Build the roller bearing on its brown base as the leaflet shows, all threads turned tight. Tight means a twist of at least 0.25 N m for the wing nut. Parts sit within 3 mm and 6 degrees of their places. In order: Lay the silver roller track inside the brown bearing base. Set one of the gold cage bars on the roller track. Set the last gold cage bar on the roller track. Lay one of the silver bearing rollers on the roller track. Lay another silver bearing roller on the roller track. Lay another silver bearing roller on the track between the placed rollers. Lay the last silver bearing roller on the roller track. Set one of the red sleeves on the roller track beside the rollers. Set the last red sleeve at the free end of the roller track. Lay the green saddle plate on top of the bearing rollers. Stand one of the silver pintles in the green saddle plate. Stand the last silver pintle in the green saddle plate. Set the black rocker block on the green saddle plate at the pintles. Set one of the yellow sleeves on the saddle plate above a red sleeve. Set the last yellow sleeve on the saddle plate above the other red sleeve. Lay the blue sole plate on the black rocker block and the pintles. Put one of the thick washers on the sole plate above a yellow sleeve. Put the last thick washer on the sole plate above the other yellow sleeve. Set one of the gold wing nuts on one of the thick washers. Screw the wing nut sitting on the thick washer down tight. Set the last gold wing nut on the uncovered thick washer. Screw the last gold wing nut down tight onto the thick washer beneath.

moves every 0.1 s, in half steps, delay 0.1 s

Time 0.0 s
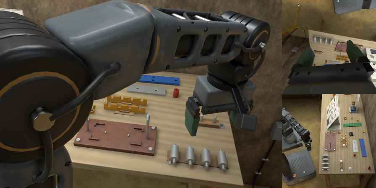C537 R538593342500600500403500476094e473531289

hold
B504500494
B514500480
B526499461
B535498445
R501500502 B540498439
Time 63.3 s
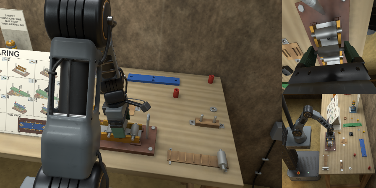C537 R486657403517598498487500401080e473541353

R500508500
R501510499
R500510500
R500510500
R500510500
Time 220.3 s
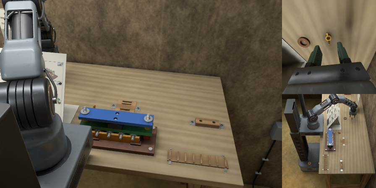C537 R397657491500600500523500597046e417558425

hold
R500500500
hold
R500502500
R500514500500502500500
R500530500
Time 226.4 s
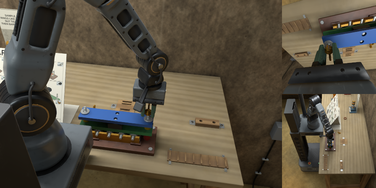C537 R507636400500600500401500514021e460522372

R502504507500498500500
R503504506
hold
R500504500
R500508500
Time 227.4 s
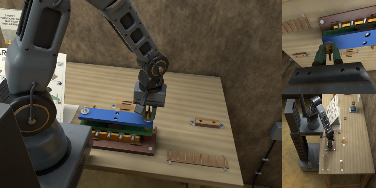C537 R508640401500600500401500513021e462523374

R500508500
R500506500
R500502500
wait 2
R500502500500544500500
R500502500500588500500
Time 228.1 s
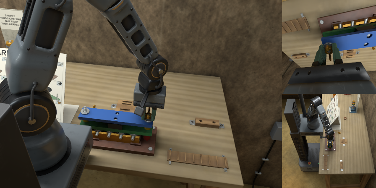C537 R508641401500600500401500517021e463524375

R500502500500604500500
R500502500500604500500
R500502500500604500500
R500502500500606500500
R500502500500606500500
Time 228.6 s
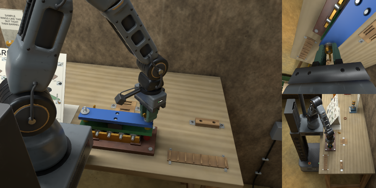C537 R508641401500600500456500590021e463524375

R500502500500606500500
R500502500500606500500
R500502500500606500500
R500502500500606500500
R500502500500606500500
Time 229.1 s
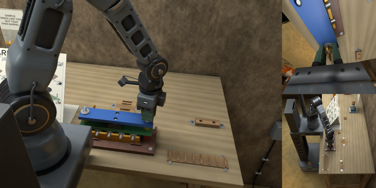C537 R508641401500600500550500586021e463524375

R499502501500606500500
R499502501500606500500
R499502501500604500500
R500502500500606500500
R500502500500606500500
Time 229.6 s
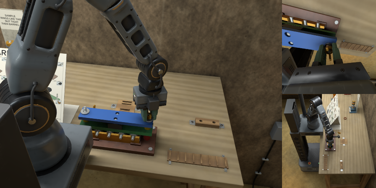C537 R508641401500600500600500507021e463524375

R501502501500606500500
R501502501500606500500
R501502501500598500533
R501502501500560500500
R501502501500514500500
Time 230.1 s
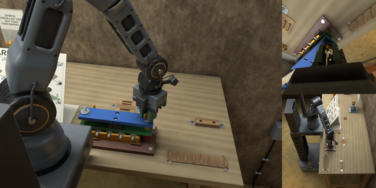C537 R507641401500600500566500425021e463524375

R500502500500482500500
R500500500500462500500
R500500500500432500500
R500500500500406500500
R500500500500392500500
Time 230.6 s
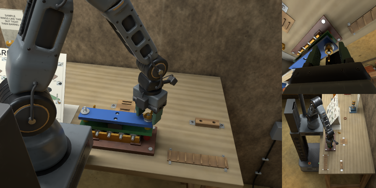C537 R508641401500600500584500445054e463524375

R500500500500390500500
R500502500500390500500
R500502500500390500500
R500500500500388500500
R500500500500390500500
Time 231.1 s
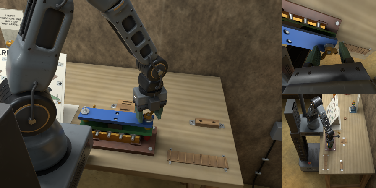C537 R508641401501600500590499543054e464524375

R500500500499390501500
R500502500499390501500
R500502500500390500500
R500500500500390500500
R500500500500390500500
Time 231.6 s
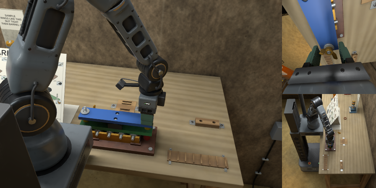C537 R508642401500600500509500600054e464524375

R500500500500390500500
R500500500500390500500
R500500500500390500500
R500500500500390500500
R500500500500390500500
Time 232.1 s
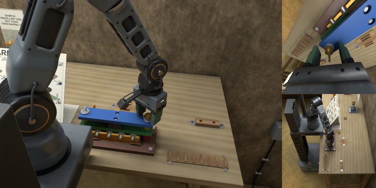C537 R508642401500600500419500559054e464524375

R500500500500390500500
R500500500500390500500
R500500500500388500500
R500500500500390500500
R500500500500390500500
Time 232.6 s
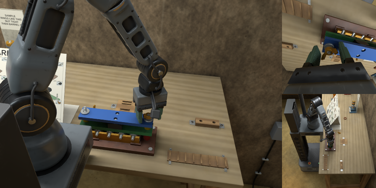C537 R508642401500600500408500460054e464524375

R500500500500390500500
R500500500500390500500
R500500500500390500500
R500500500500390500500
R500500500500398500500
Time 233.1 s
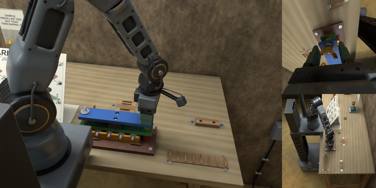C537 R508642401500600500497500400054e464524375

R500500500500436500500
R500500500501476499500
hold
R500498500500500500460
R500500500500502500460
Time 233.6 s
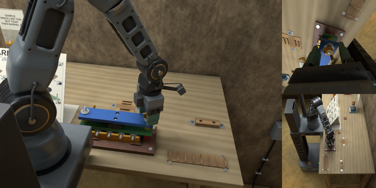C537 R508642401500600500536500407054e464524375

R500500500500502500460
R500500500500500500463
hold
hold
hold
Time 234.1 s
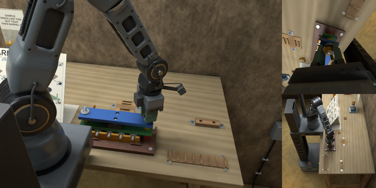C537 R508642401500600500536500407022e464524375

hold
hold
hold
R500500500500544500500
R500500500500588500500
R500500500500606500500
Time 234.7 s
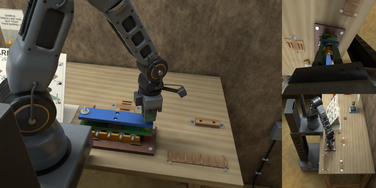C537 R508642401500600500514500401021e464524375

R500500500500606500500
R500500500500606500500
R500500500500606500500
R500500500500606500500
R500500500500606500500
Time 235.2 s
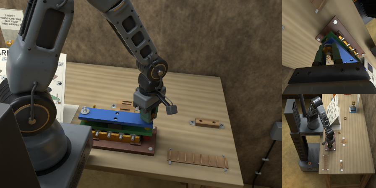C537 R508642401500600500425500434021e464524375

R500500500500608500500
R500500500500606500500
R500500500500606500500
R500500500500606500500
R501500501500608500500
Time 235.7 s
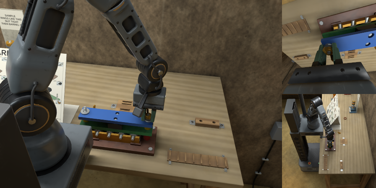C537 R508642401500600500407500536021e464524375

R501500501500606500500
R501500501500606500500
R501502501500606500500
R501502501501606499500
R501502501501606499500
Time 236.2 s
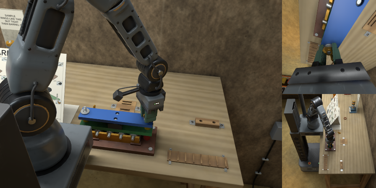C537 R507642401500600500470500595021e464524375

R501502501500608500500
R501502501500608500500
R500502500500606500500
R500502500500606500500
R500502500500606500500
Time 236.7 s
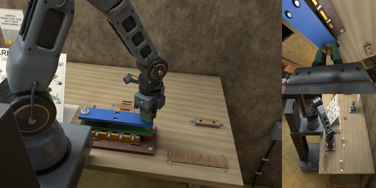C537 R507642401500600500571500570021e464524375

R500502500500606500500
R500502500500606500500
R500502500500606500500
R500502500500608500500
R500502500500608500500
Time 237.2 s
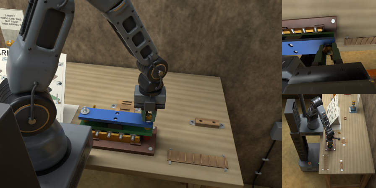C537 R508642401500600500599500488021e464524375

R500502500500606500500
R500502500500598500533
R500502500500560500500
R500502500500514500500
R500502500500482500500
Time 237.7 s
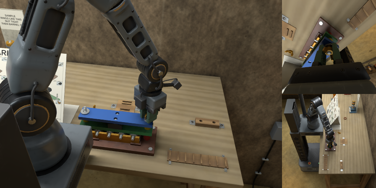C537 R508642401500600500564500423026e464524375

R500500500500462500500
R500498500500432500500
R500498500500404500500
R500498500500392500500
R500500500500390500500
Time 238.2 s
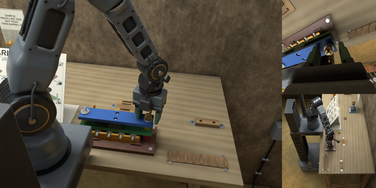C537 R508642401500600500596500472054e464524375

R500500500500390500500
R500500500500390500500
R500498500500390500500
R500498500500390500500
R500498500500388500500
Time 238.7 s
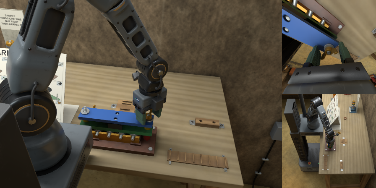C537 R508642401500600500573500568054e464524375

R500500500500390500500
R500500500500390500500
R500500500500390500500
R500500500500390500500
R500500500500390500500
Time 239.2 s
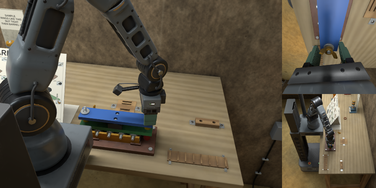C537 R508642401500600500478500598054e464524375

R500500500500390500500
R500500500500390500500
R500500500500390500500
R500500500500390500500
R500500500500390500500
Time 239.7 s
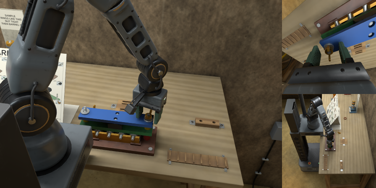C537 R508642401500600501405500532054e464524375

R500500500499390499500
R500500500499388499500
R500500500500388500500
R500500500500390500500
R500500500500390500500
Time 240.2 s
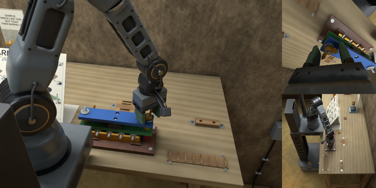C537 R508642401500600500425500434054e464524375

R500500500500390500500
R500500500500390500500
R500500500500390500500
R500500500500398500500
R500498500500436500500
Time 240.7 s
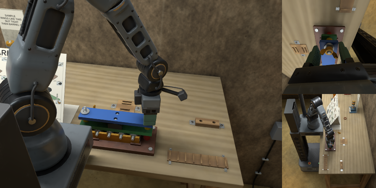C537 R508642401500600500526500403054e464524375

R500500500500476500500
R500500500
R500500500500502500460
R500500500500502500460
R500500500500500500460
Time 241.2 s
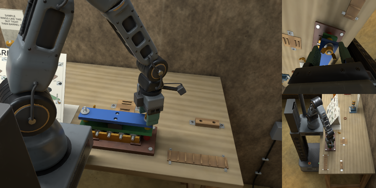C537 R508642401500600500535500406054e464524375

hold
hold
R500500500500500500466
hold
hold
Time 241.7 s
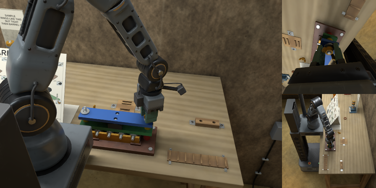C537 R508642401500600500536500407022e464524375

hold
hold
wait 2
R500500500500546500500
R500500500500590500500
R500500500500606500500
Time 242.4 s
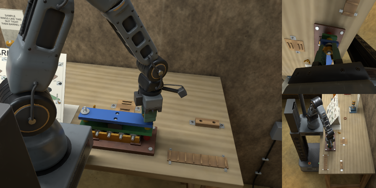C537 R508642401500600500513500401021e464524375

R500500500500606500500
R500500500500606500500
R500500500500606500500
R499500501500606500500
R499500501500606500500
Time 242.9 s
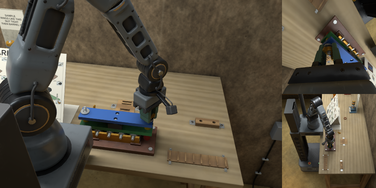C537 R508642401500600500424500434021e464524375

R499500501500606500500
R500500500500606500500
R500500500500606500500
R500500500500606500500
R501500501500606500500
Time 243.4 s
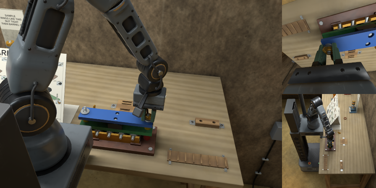C537 R508642401500600500404500527021e464524375

R501500501500606500500
R501500501500606500500
R501500501500606500500
R501500501500608500500
R501500501500608500500
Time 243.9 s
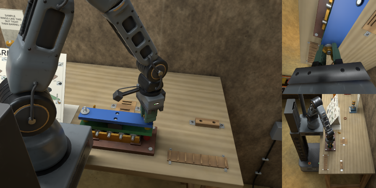C537 R507642401500600500470500596021e464524375

R501500501500606500500
R501500501500606500500
R501500501500606500500
R500500500500606500500
R500500500500606500500
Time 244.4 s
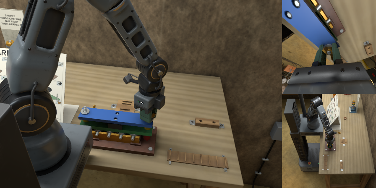C537 R507642401500600500564500577021e464524375

R500500500500606500500
R500500500500606500500
R500500500500606500500
R500500500500606500500
R500500500500606500500
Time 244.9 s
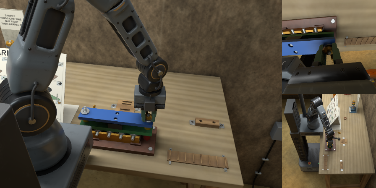C537 R508642401500600500599500488021e464524375

R500500500500608500500
R500500500500600500533
R500500500500558500500
R500500500500514500500
R500500500500482500500
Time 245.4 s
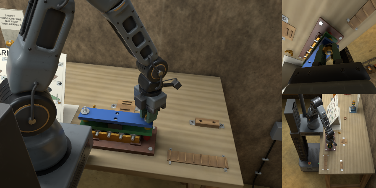C537 R508642401500600500565500424021e464524375

R500500500500462500500
R500500500500432500500
R500498500500404500500
R500498500500392500500
R500500500500390500500
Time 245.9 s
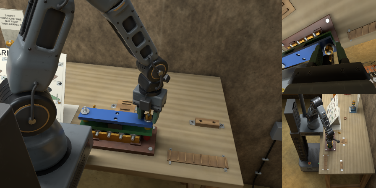C537 R508642401500600500596500472045e464524375

R500500500500390500500
R500500500500388500500
R500498500500388500500
R500500500500390500500
R500500500500390500500
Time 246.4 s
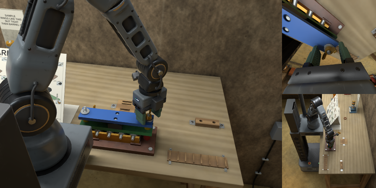C537 R508642401500600500565500576054e464524375

R500500500500390500500
R500498500500390500500
R500498500500390500500
R500500500500390500500
R500500500500390500500
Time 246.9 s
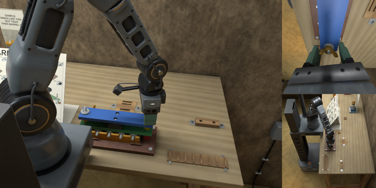C537 R508641401500600501478499598054e464524375

R500500500499390499500
R500500500499390499500
R500500500500390500500
R500500500500390500500
R500500500500390500500
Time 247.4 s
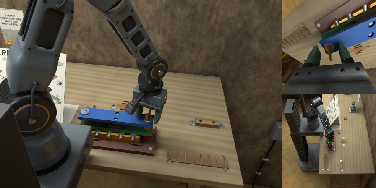C537 R508641401500600500405500531054e464524375

R500500500500390500500
R500500500500390500500
R500500500500388500500
R500500500500388500500
R500500500500390500500
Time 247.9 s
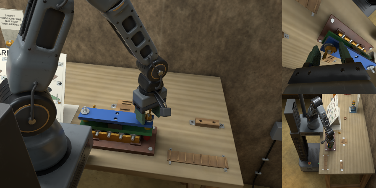C537 R508642401500600500432500427054e464524375

R500500500500390500500
R500500500500390500500
R500500500500390500500
R500500500500398500500
R500500500500436500500
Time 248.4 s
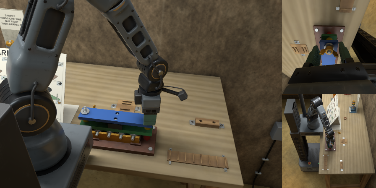C537 R508642401500600500517500401054e464524375

R500500500500476500500
hold
R500500500500500500460
R500500500500502500460
R500500500500502500460
R500500500500500500460
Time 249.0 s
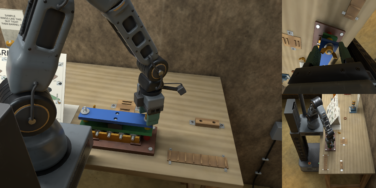C537 R508642401500600500536500407052e464524375

hold
hold
hold
hold
hold
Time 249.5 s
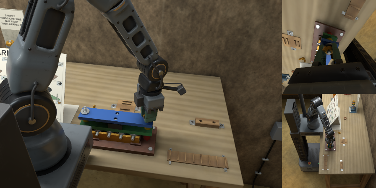C537 R508642401500600500536500407021e464524375

hold
R500500500500546500500
R500500500500590500500
R500500500500606500500
R500500500500606500500
R500500500500606500500
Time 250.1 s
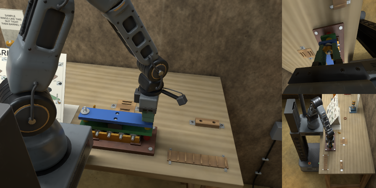C537 R508642401500600500474500403021e464524375

R500500500500606500500
R500500500500606500500
R499500501500606500500
R499500501500606500500
R499500501500606500500
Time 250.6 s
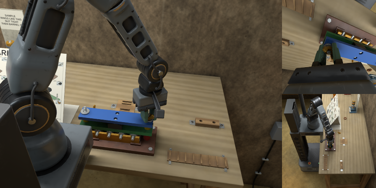C537 R508642401500600500402500479021e464524375

R500500500500606500500
R500500500500606500500
R501500501500606500500
R501500501500606500500
R501500501500606500500
